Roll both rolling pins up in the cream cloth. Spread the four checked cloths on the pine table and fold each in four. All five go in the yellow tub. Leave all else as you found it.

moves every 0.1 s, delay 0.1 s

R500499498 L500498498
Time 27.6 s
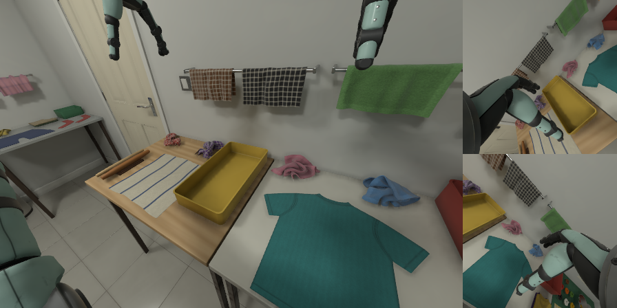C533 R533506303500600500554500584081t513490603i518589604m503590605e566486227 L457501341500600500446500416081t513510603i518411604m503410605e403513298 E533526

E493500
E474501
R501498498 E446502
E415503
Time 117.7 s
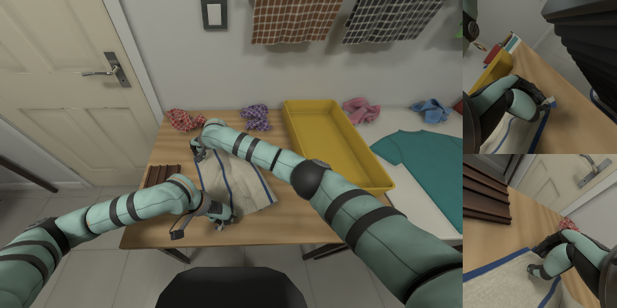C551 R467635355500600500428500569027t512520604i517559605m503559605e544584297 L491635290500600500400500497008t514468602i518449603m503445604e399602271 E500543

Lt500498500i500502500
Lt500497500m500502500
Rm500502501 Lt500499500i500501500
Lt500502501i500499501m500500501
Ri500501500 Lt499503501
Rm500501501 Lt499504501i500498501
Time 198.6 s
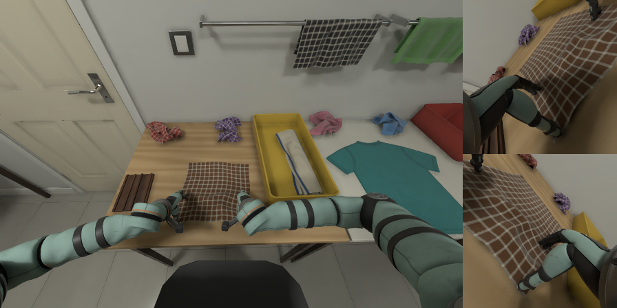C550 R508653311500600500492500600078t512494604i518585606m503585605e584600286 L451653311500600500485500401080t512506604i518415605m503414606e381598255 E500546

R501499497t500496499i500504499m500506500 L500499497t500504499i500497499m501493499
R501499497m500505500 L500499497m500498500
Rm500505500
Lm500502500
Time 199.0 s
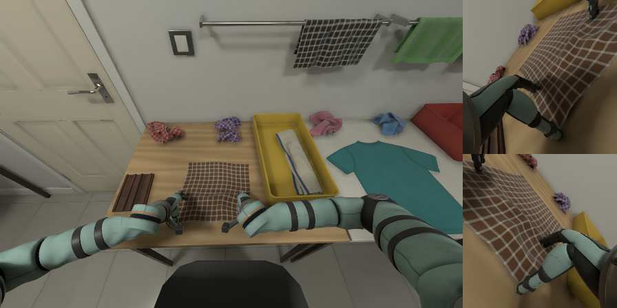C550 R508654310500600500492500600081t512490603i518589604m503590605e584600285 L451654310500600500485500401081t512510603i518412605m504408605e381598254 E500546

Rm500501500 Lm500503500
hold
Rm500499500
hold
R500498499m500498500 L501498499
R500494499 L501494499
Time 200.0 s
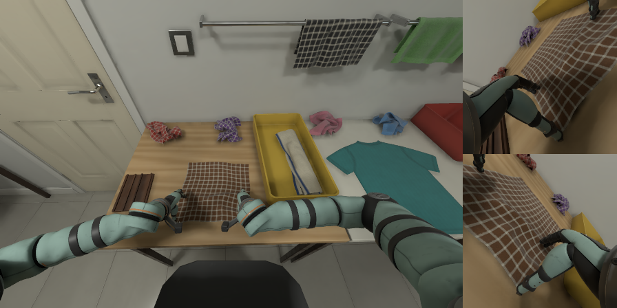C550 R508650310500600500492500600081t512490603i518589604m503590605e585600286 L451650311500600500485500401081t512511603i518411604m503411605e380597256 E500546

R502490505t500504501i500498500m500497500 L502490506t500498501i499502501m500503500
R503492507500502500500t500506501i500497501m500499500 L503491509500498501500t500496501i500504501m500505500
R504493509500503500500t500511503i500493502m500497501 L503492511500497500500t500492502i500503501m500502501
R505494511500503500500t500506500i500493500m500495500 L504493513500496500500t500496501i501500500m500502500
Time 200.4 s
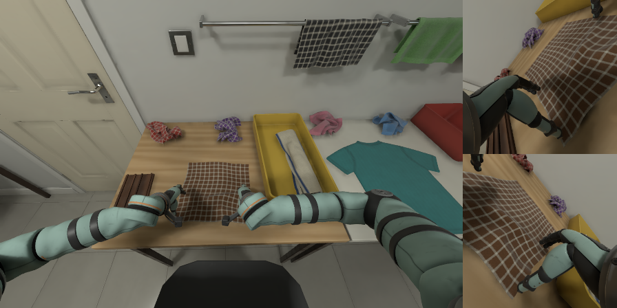C550 R508646313500600500493500600081t512493604i518586605m503588605e585598287 L452646313500600500487500401081t513508604i517415605m503414605e381596259 E500546

R505495513501503500500t500504500i500493500m500492500e501493505 L504494515500496500500t500495500i500503499m500507500
R505495513500503500500i500498499m500489500e501492506 L504495515501497500500i500507499m500510499
R505495513500503500500t500502500i500496500m500494500 L503496515501497500500t500495499i500508499m500511500
R504497513t500504500i500495500m500495500 L502496515500497500500i500507499m500505500
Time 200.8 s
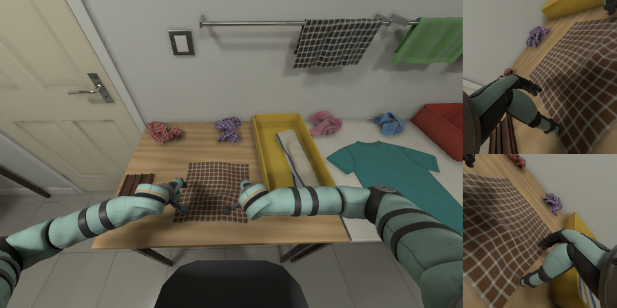C550 R510644319500600499498501600066t513500605i518578605m503580605e586595289 L453644320500600500493500400068t513501605i518421606m504420605e384597263 E500546

R502498512500502500500i500495500m500495500 L502497515t500496500m500505500
R501502513i500495500m500495500 L501502514t500494500i500504500
R500507513t500503500i500496500m500495500 L501507513m500502500
R500512512t500503500 L500512512t500487500i500508500m500503500
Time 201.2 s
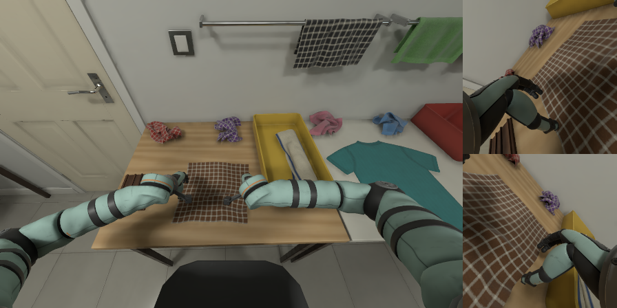C550 R511645325500600499501501600057t513504605i517573605m503573605e585594290 L454644327500600499495499400056t513497604i518428605m504428605e387598267 E500546

R501515511t500503500 L500515511t500497500i500501500m500501500
R501513506t500501500 L501513507t500493500i500505500m500504500e505502504
R501509502t500505500i500496500m500498500 L501509502t500503500i500497500m500500501
R500506500t500501500i501500500m500500499 L500506499m500499500
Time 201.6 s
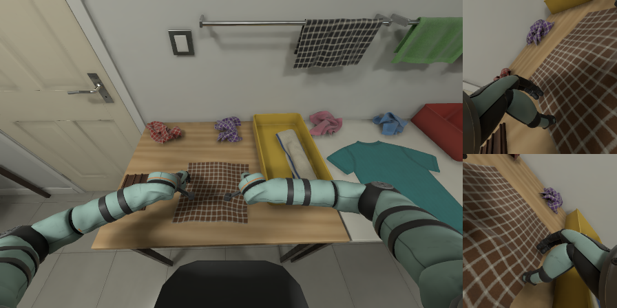C550 R512651330500600499501501600051t513506605i517570605m504570605e584595290 L454651332500600499495499400045t513489605i518432605m504430605e390599269 E500546

R500505499t500502500i500498500m500499500 L500505499500499500500m500499500
R500503499i500502500m500501500 L500503499
R500501499 L500501499
hold
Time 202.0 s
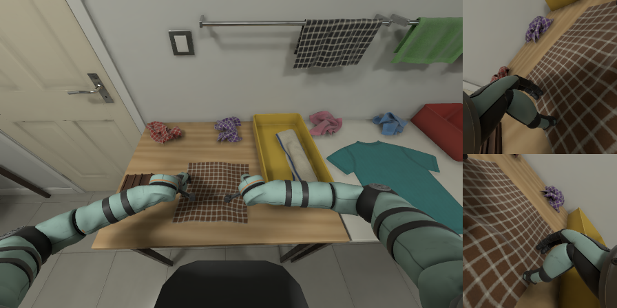C550 R511654330500600500501500600048t513508605i518569605m503569605e583596289 L454654332500600500496500400049t513491605i518430605m504430605e390600268 E500546

Ri500502500
hold
Rt500499500m500501501
Rm500502501
hold
Rt500500499 L501500499
R501501499t500502499i500498500m500499500 Lt500498500i500502500m500502500
Rt501507500i500495500m500498500 L500501499t500494500i500504500
Rt501515498i500490499m500495499 Lt501489499i500507500m500503500
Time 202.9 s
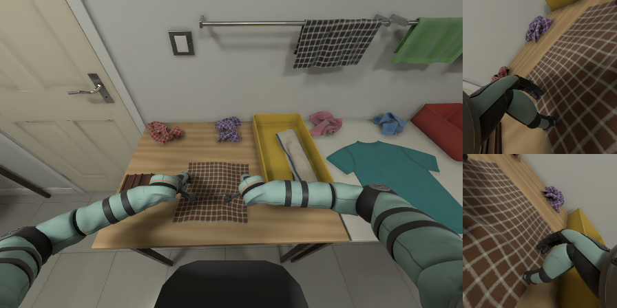C550 R511654330500600500501500600049t513509604i518571605m503569605e583596290 L454654333500600500496500400049t513491605i518430605m504430605e390601269 E500546

Rt501517498i500488499m500493499 Lt501486498i500508499m500504499
Ri500490499m500493499 Lt501485498i500509499m500506500
Rt500505499m500494500 L501501499i500508499m500506500
Rt500500501 L501501499t500497500i500505500
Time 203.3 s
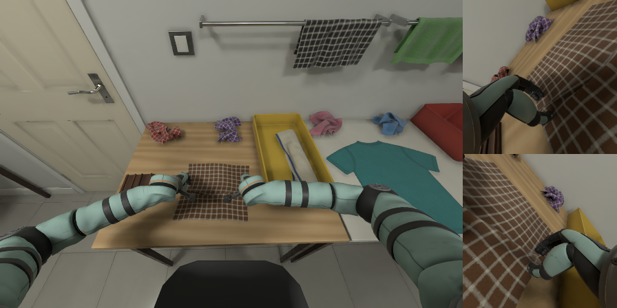C550 R511654330500600500501500600025t514524603i518560604m503563604e583596290 L454654333500600500496500400030t514479603i518437605m504434604e390601268 E500546

Rt499497501i500499500 Lm500503500
R500501498 L500501498t499502501m500502501
Rt500496501i500502501m500500501 L500502498t499504501i500500501m500500501
Rt500493501i500504501m500503501 Lt499507501i500497501m500498501
Rt500491501i500506501m500505501 Lt499509501i500495501m500497501
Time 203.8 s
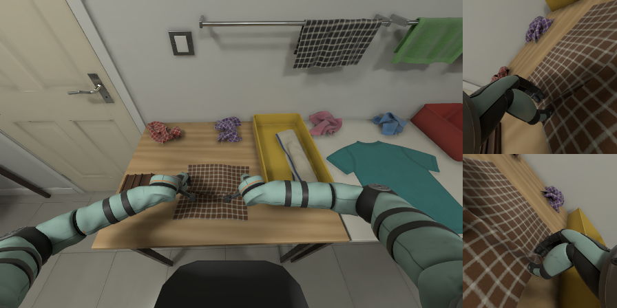C550 R511654330500600500501500600022t513524603i518558604m503559604e583596290 L454654333500600500496500400023t513476603i518441605m504439604e390601268 E500546

Rt500492501 L500502499t500509501
Rt499493501i500506501m500505501 Lt500508501i500494501m500497501
Rt500494501 L500501500t500507500i500495500
Ri500505501 Li500495500
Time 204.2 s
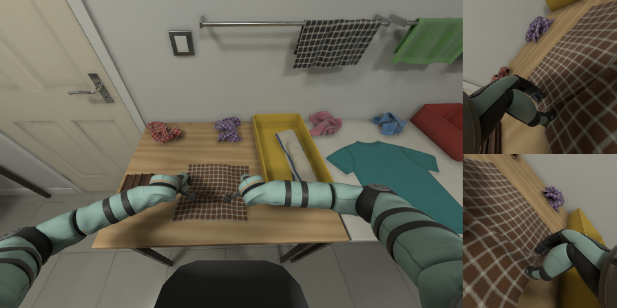C550 R511654331500600500501500600033t513516604i517562605m503563605e583596290 L454654333500600500496500400033t513483604i518439605m504437605e390601269 E500546

Rt500499500i500501500m500499500 Lt500502500i500498500m499499500
Rt500506499i500497499 Lt500495500i500502500m499500500
R501501499t501511499i500494499m500497500 Lt501487499i500508499m500502500
R501501499t501515497i500491498m500496499 L500502499t502480496i500512498m500505499
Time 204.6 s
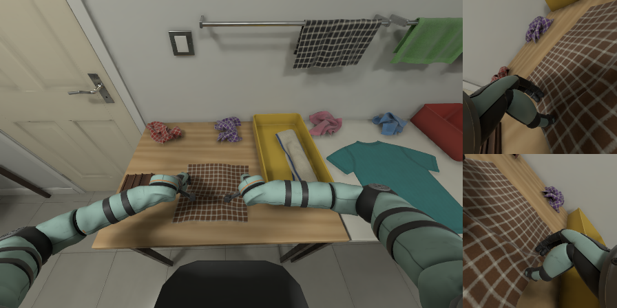C550 R511654331500600500501500600036t513514604i517563605m503564605e583596290 L454654333500600500496500400038t512487604i517436605m503437605e390601269 E500546

Rt501516496i500490498m500495499 Lt502475493i500516496m500508498
R501501499t501515496i500490498m500494499 L500501499t502480494i500513497m500508499
Rt500507499i500495500m500496500 Lt500493498i500506499m500504500
R500501498t500500501i500499501 L501500499t499503502i500500501m500501501
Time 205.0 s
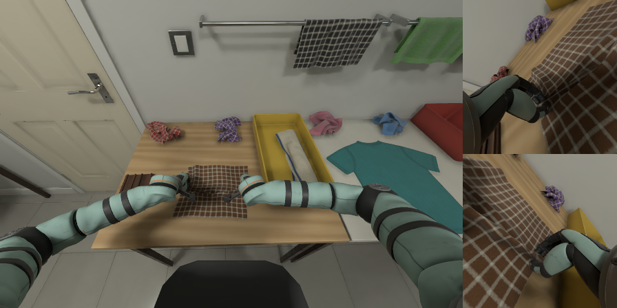C550 R511654330500600500501500600011t514532601i517552603m503558604e583596289 L454654332500600500496500400004t514464599i518451602m503445603e390601268 E500546

Rt499496502i500502501m500499501 L501501499t499505502
R501501498t499495502 Lt499506503i500498502m500500502
Rt499495502i500502501 Lt499505503
Ri500502501m500500501 L500502499t500505502i500497502
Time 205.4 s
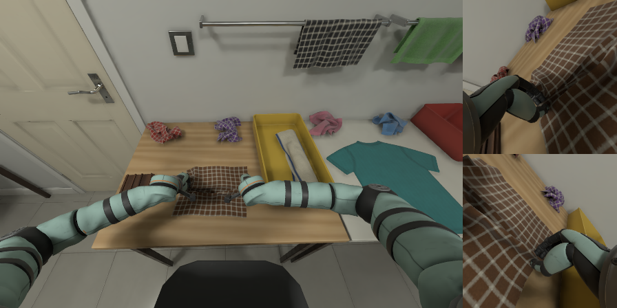C550 R511654330500600500501500600010t513531602i517551604m503556604e583596290 L454654333500600500496500400006t513468602i517451603m503447603e391601269 E500546

R501502499t500496501 Lt500503501
Rt500495501i500503501 Lt500505501i500496501m500498501
Rt500493501i500505501m500502501 Lt500507501i500493501m500496501
Rt500492501i500506501 L500502499t500509501i500491501m500495501
R501502499t500492501i500507501 Lt500509501i500491501m500495501
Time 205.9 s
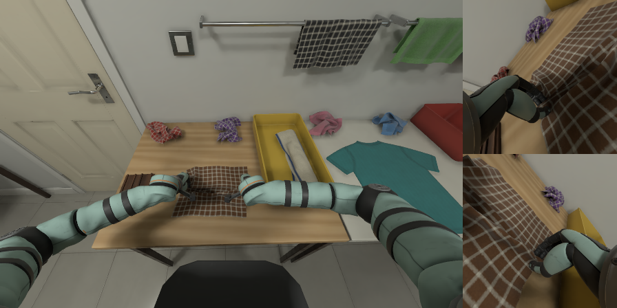C550 R511654331500600500500500600014t513527603i517552604m503556604e583596290 L454654333500600500496500400012t513472603i517449604m503446604e391601269 E500546

Rt500493501i501507501m500503501 Lt500508501i501492501m500495501
R501501499t500497501i501504501m500502501 Lt499505502i501496502m500498502
Rt500503500i500499500m500500501 Lt500498501i500499501m500499501
R500502499t500510498i500494499m500497499 L500502499t500492499i500504500m500502500
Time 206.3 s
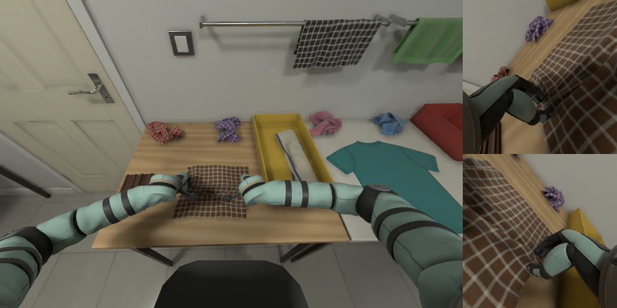C550 R511654331500600500500500600022t513522604i518556605m504557605e583596290 L454654333500600500496500400021t513478604i518444605m503443605e390601269 E500546

Rt501515496i500491498m500495499 Lt501486496i500508498m500504499
Rt502516495i500490497 L500502499t501486496
R501501499t502515495i499490497m500495499 Lt501490497i500507498m500504499
Rt501513495i499491497m500495499 Lt501492497i499505498m500503499
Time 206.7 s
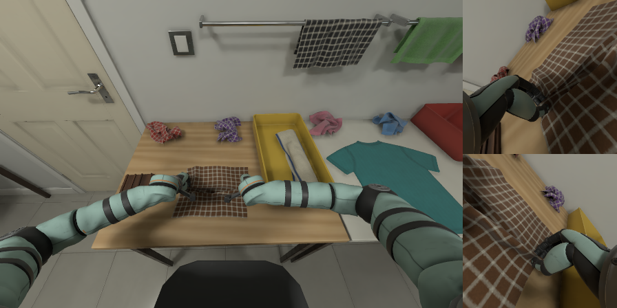C550 R511654330500600500501500600002t514536601i518548603m504552603e583596289 L454654333500600500496500400003t514465601i518451603m503448604e390601268 E500546

Rt501514494i499490496m500495499 Lt501490496i499507497m500504499
R501501498m500495499
Rt501510496i500491497m500496499 L501501499t501492497i500507498
Rt501507497i500493498m500497499 Lt501493498i500506499
Rt500504499i500494499m500498500 Lt501495498i500505499m500502500
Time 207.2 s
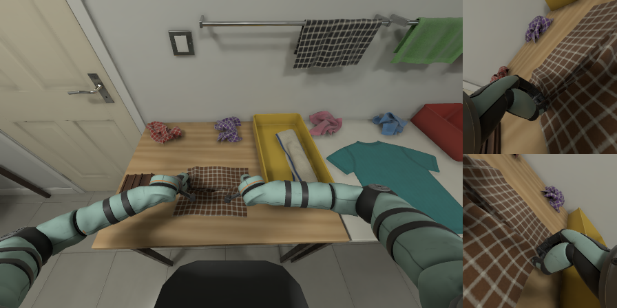C550 R511654330500600500501500600000t514536601i517549604m503550604e583596290 L454654333500600500496500400000t513463601i517451603m503450603e391601268 E500546

R501502499t500505499 Lt501492497i500507498m500503499
Rt501508497i500492497m500497499 Lt501489496i500508497m500504499
Rt501512496i500490497m500496499 Lt502486494i500511496m500505498
Rt502517492i500487495m500494498 Lt503478488i499516493m501508497
Rt503521489i499484493m501492497 Lt503477487i499517492m501509496
R500502498t503525486i499481491m501491496 Li499518492
Rm501491496 L499502500t504477487
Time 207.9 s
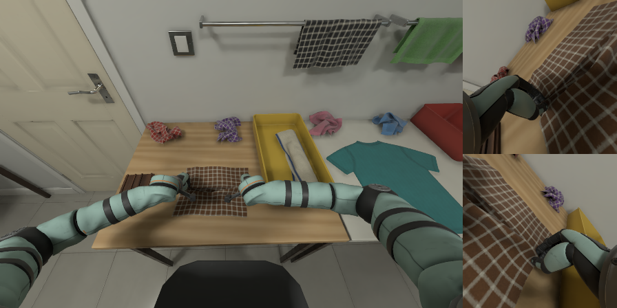C550 R511654331500600500501500600000t513536602i517548604m503549604e583596290 L454654333500600500496500400000t513463601i515451604m504452603e391601269 E500546

Rt505526485m500491496 Li501519492
R501502499i501480490 Lt503476486m500508496
Ri500479490 Lm500509496
Rm501490495 Li499519491
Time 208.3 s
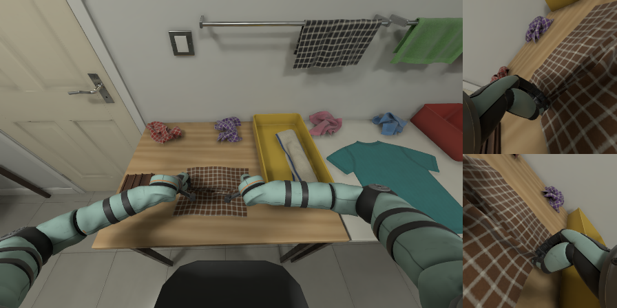C550 R511654331500600500501500600000t513536602i516548604m503548604e583596290 L454654333500600500496500400000t514463602i518451604m504452604e391601269 E500546

L499502499t503475486
Rt503527485 Li500520491
hold
hold
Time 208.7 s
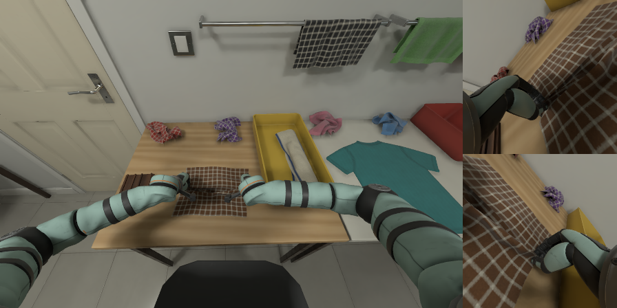C550 R511654331500600500501500600000t514536603i518548605m505548605e583596290 L454654333500600500496500400000t513463602i516451604m504453604e390601269 E500546

Rt503527484 Lm500509496
Lt504474485
R500502499 L499501499
R500501499
R500500499 L499500500i501521490
R500499499 L500499500
R500498499 L500498499
R500496499 L500496499
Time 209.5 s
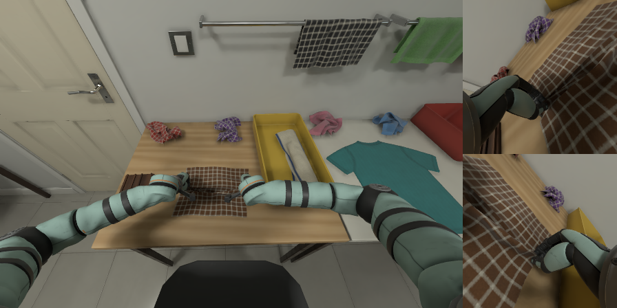C550 R511654330500600500501500600000t514536603i518548605m505548605e583596289 L454654333500600500496500400000t513463602i516451605m504453604e390601268 E500546

R501494499 L500494499
R501492498i498479489 L500492499
R500490498 L501489499
R500488499 L501488499
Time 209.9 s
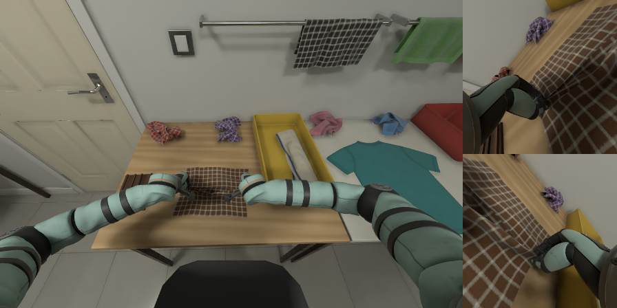C550 R512652330500600499501501600000t514536603i518548605m505548604e584596289 L454652332500600500496500400000t513463602i516451605m504453604e390600268 E500546

R500486500 L500487499
R501485500 L500485499
R501486499 L500486499
R501488499 L501488499
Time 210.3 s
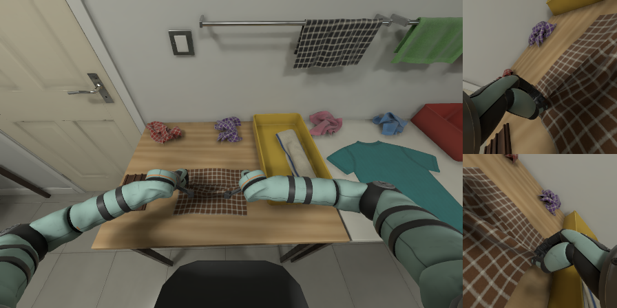C550 R511646330500600499501501600000t514536603i518548605m505548604e584594290 L454647332500600500496500400000t513463602i516451605m504453604e389598269 E500546

R500493499 L501492499
hold
hold
L500499499
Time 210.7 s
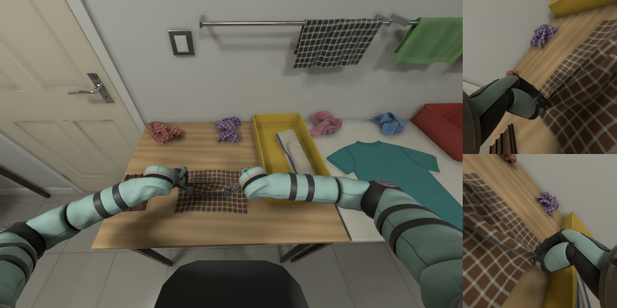C550 R511643330500600500501500600000t514536603i518548605m505548604e585593291 L454643332500600500496500400000t513463602i516451605m504453604e389598270 E500546

hold
hold
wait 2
R501493500 L500493500
R501487502e501492505 L500487501
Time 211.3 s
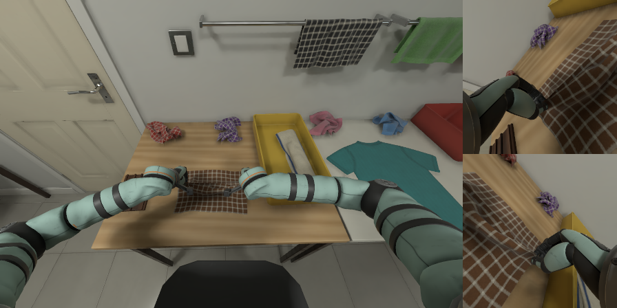C550 R511643330500600499501501600000t514536603i518548605m505548604e585593291 L454643332500600499496499400000t513463602i516451605m504453604e389597270 E500546

R501483504e501489507 L500482503
R500480506 L500480505
R500479507 L500479506
R501480508 L500479507
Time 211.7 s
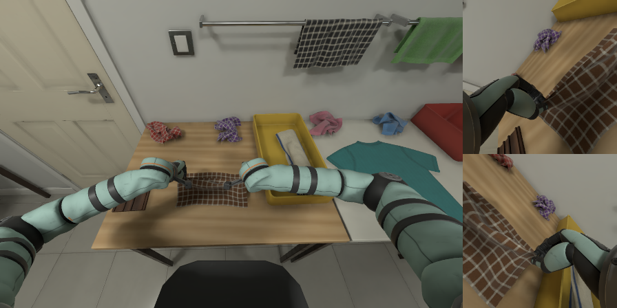C550 R511636332500600499501501600000t514536603i518548605m505548604e585589293 L454636334500600500496500400000t513463602i516451605m504453604e388595272 E500546

R501481509 L500481508
R500482510 L500482509
R500482511 L501482510
R501482512 L500482512
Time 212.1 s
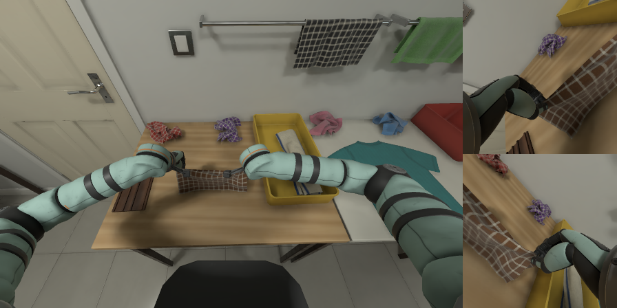C550 R511628337500600499501501600000t514536603i518548605m505548604e585585296 L453628338500600500496500400000t513463602i516451605m504453604e388591276 E500546

R501483514 L500483514
R500484516 L500484515
R500486517 L500486516
R500488517 L500488517501500500500
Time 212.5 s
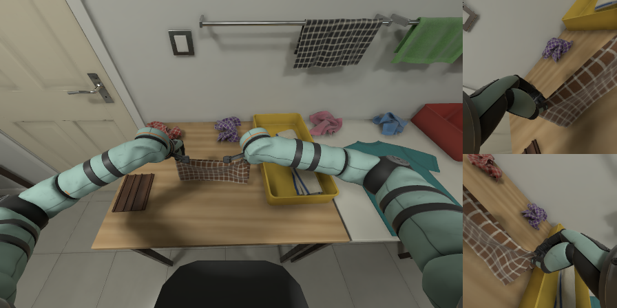C550 R511621344500600499501501600000t514536603i518548605m505548604e584581298 L453621345500600499496499400000t513463602i516451605m504453604e390587281 E500546

R501492517501500500500 L500491516
R501494517 L500494516
R501496517502500500500 L500496517502500500500
R501497518504500500500 L500497518504500500500
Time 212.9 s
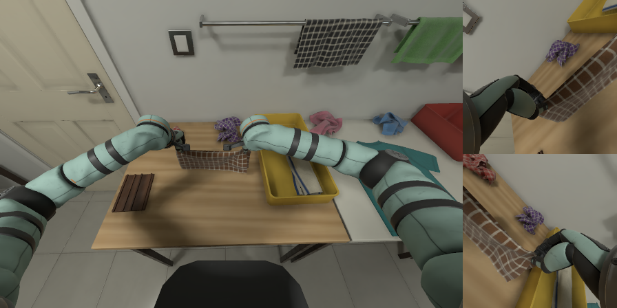C550 R512618352500600500501500600000t514536603i518548605m505548604e582578300 L453618353500600500496500400000t513463602i516451605m504453604e393585285 E500546

R500497519505500500500 L500497518505500500500
R500497519505500500500 L500496518505500500500
R501497519506500500500 L500497518506500500500
R501498519506500500500 L500498518506500500500
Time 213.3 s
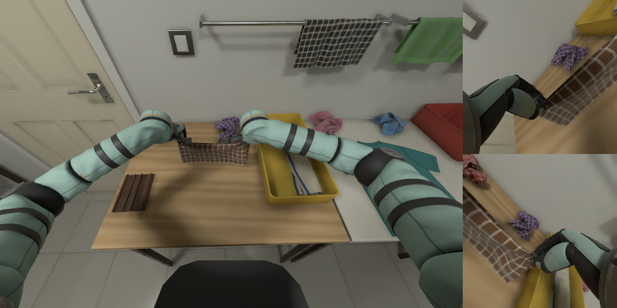C550 R512618361500600507500493600000t514536603i518548605m505548604e579577301 L453618362500600507496507400000t513463602i516451605m504453604e395585287 E500546

R500498515505500500500 L500498515505500500500
R500498510504500500500 L501498510504500500500
R501499504 L501498505
hold
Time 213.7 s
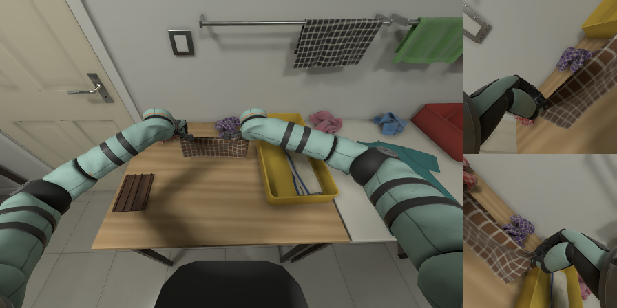C550 R512617368501599513500487599000t514536603i518548605m505548604e577577302 L453618368501599513496513401000t513463602i516451605m504453604e398586288 E500546

R501498499501500500500 L500498499501500500500
hold
hold
hold
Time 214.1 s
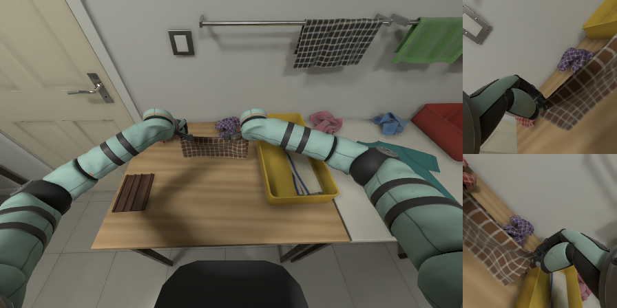C550 R512617368501599514500486599000t514536603i518548605m505548604e577577302 L453618369501599514496514401000t513463602i516451605m504453604e398586288 E500546

hold
hold
hold
hold
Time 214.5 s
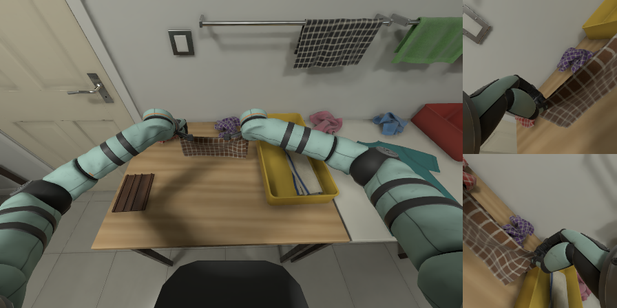C550 R512617368501599514500486599000t514536603i518548605m505548604e577577302 L453618369501599514496514401000t513463602i516451605m504453604e398586288 E500546

hold
hold
hold
hold
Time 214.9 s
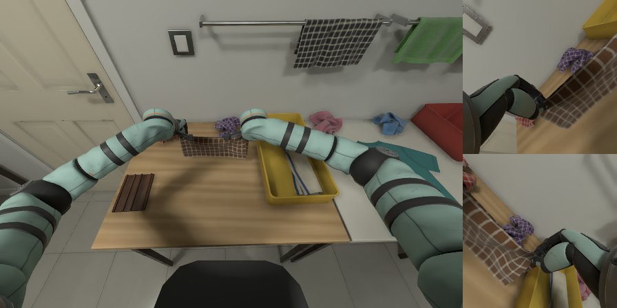C550 R512617368501599514500486599000t514536603i518548605m505548604e577577302 L453618369501599514496514401000t513463602i516451605m504453604e398586288 E500546

hold
R501503500500498501500e501498500 L500502499500502500500
R501508501500496501500 L500507500500503500500
R501511501501494500500 L500512501501504500500
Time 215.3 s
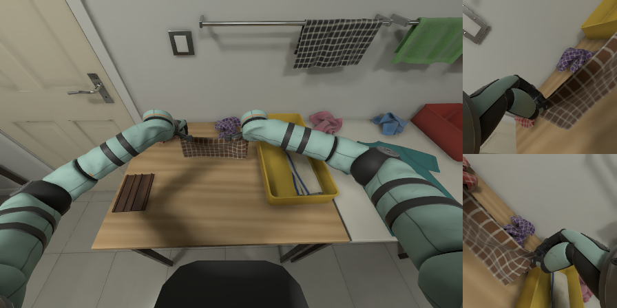C550 R512618369500599514499486599000t514536603i518548605m505548604e578577302 L453618369501599514495514401000t513463602i516451605m504453604e398586288 E500546

R500514500501493500500 L500515501501505500500
R500514500501494500500 L500514501501505500500
R501513500502495500500 L500512500502504500500
R501512499502496500500 L500511499503502500500e498503497
